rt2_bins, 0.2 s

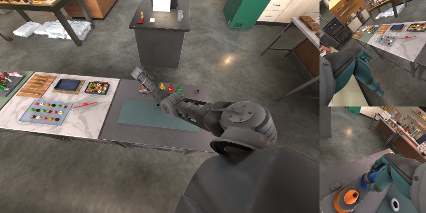R 545 -546 84, 1 -1 -100, -62 -78 0, 38, tips 13 19 124, 24 71 125, 6 72 125, -11 43 56. L 553 293 437, 0 0 -100, -100 0 0, 96, tips 15 12 123, 21 -106 124, 4 -106 125, -13 -107 122. Base. Head -60 62. Camera 192 -55 819, 24 -41 -88, -86 -50 0

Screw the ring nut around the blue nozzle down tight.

0 128 128 129 128 129 113 194 130 129 128 128 128 128 128 128 128 128 128 128 128 128 128 128 128 128 0 128 128 128 128 128 128 128 128 128 128 128 128 128 128 128 128 128
